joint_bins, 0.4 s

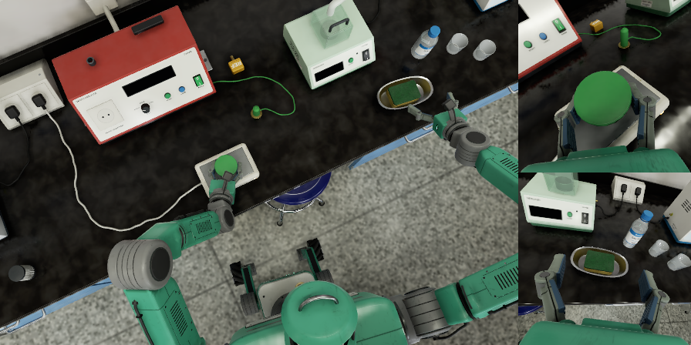R joints 169 58 -11 113 37 13 84, 560 -545 165, 83 2 -55, 2 -100 0, 105. L joints 131 4 27 121 12 45 149, 561 85 79, 79 -29 -54, -35 -94 0, 65. Torso joints 225. Base. Camera 265 52 1389, 19 -4 -98, -28 -96 -1

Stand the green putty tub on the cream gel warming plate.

128 128 128 128 128 128 128 230 126 129 129 128 129 129 126 114 128 128 128 128
